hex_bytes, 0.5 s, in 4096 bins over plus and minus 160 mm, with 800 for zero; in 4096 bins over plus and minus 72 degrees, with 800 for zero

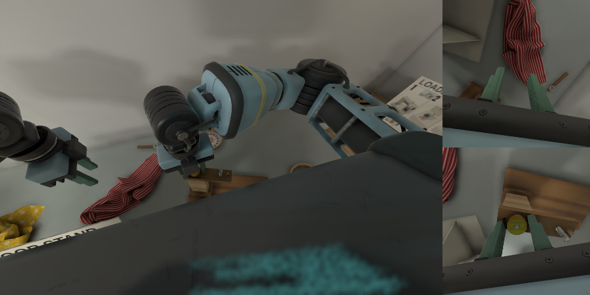R -75 375 167, 1 100 0, 94 -1 34, 38. L -341 362 152, 0 100 1, -43 0 90, 38. Base. Head -16 57. Camera 578, 0 84 54, 100 0 0

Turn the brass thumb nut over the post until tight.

7FF7FF8007F58031B5A7C800800800800800800A6D800800800800800
